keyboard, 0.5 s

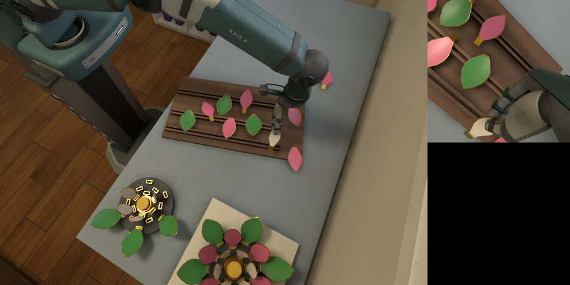R 166 602 292, -13 80 -59, 17 60 78, 0, tips 15 40 124, 21 53 125, 4 53 125. Base. Camera 710, -4 92 39, 100 4 0

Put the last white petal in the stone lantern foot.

> a30 r45 s8 q2 thumb 0 1 -1
